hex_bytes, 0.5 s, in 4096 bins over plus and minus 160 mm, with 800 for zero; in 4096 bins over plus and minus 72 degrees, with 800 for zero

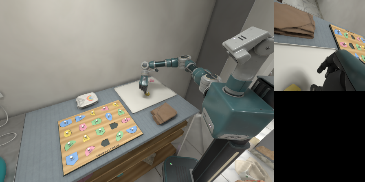R 85 662 888, 1 100 1, -11 1 -99, 17, tips 15 25 125, 15 69 126, 6 43 74, -10 41 66, -22 39 59. Base. Camera 735, 1 60 80, 100 -2 0

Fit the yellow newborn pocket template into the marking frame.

8CD6158AD80580185DD2B800800800800800800800800800800800800800800800800800800
